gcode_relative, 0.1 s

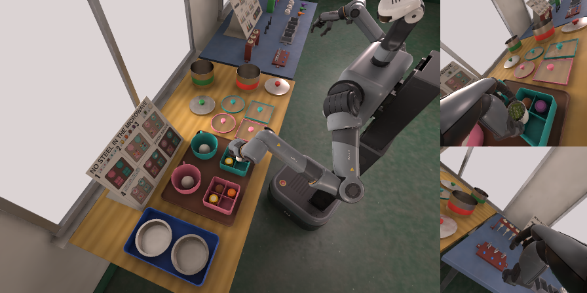R 468 -419 236, 24 8 -97, 91 34 25, 26, tips 17 17 123, 26 76 125, 6 43 74, -13 41 66. L 286 484 128, 0 -6 -100, -97 23 -1, 22, tips 16 -20 124, 26 -72 125, 6 -45 64, -13 -42 57. Base. Camera -39 942 1026, 39 -40 -83, -73 -69 -1

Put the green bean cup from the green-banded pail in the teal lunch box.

T1 G91 G1 X0.0 Y0.0 Z0.0 A0.0 B0.0 C0.0 S26.1
T2 G91 G1 X-1.9 Y1.2 Z-2.9 A0.0 B0.0 C0.0 S7.3
